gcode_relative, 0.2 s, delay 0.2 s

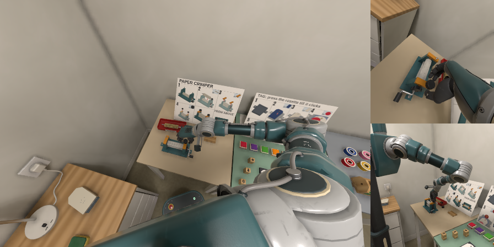R 413 -114 105, 0 -1 -100, 59 81 -1, 34, tips 15 22 124, 24 71 125, 6 72 126, -10 40 66, -21 39 59. Base. Head -17 57. Camera 120 -25 779, 52 -15 -84, -29 -96 0

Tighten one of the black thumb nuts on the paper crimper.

G91 G1 X0.2 Y-0.7 Z0.1 A0.0 B0.3 C15.0 S34.2
